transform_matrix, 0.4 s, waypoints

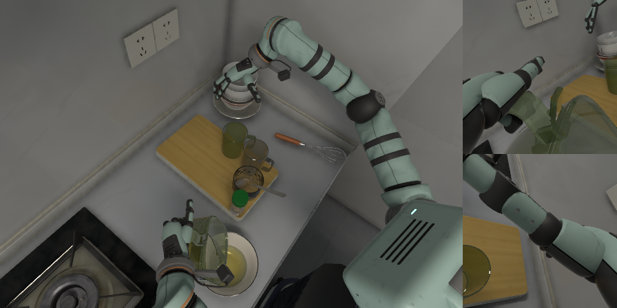R 680 -257 223, -1 0 -100, 70 71 -1, 73, tips 103 4 28, 18 89 104, 3 90 105. L 533 100 203, 8 -54 -84, -93 27 -26, 0, tips 55 -80 67, 19 -38 51, 4 -39 47. Camera 395 221 796, 26 -47 -85, -79 -60 9
right matrix: -0.712 0.702 -0.006 0.680 0.702 0.712 -0.001 -0.257 0.003 -0.005 -1.000 0.223; gripper: 0.073; thumb: 0.103 0.004 0.028; index: 0.018 0.089 0.104; middle: 0.003 0.090 0.105
left matrix: -0.371 -0.925 0.080 0.533 -0.795 0.272 -0.542 0.100 0.480 -0.264 -0.837 0.203; gripper: 0.000; thumb: 0.055 -0.080 0.067; index: 0.019 -0.038 0.051; middle: 0.004 -0.039 0.047

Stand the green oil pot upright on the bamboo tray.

right matrix: -0.713 0.701 -0.005 0.680 0.701 0.713 0.001 -0.257 0.004 -0.003 -1.000 0.223
left matrix: -0.370 -0.926 0.077 0.533 -0.796 0.273 -0.541 0.099 0.480 -0.262 -0.838 0.203; thumb: 0.054 -0.080 0.067; index: 0.019 -0.040 0.047; middle: 0.004 -0.042 0.043
